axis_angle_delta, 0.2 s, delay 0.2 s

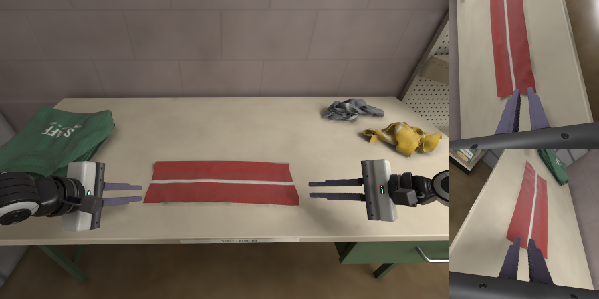R 531 -240 880, 44 71 -54, 77 1 64, 16. L 512 230 888, 61 -33 -72, -77 -1 -64, 16. Base. Head 0 40. Camera 155 0 1335, 77 0 -64, 0 -100 0

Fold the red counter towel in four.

right position: -0.3 -0.4 0.5; rotation: 0.15 0.50 0.85 0.2
left position: -0.3 0.2 0.5; rotation: -0.04 0.93 -0.35 0.1
base: 0.0 0.0 0.0
head: 0.0 -0.1
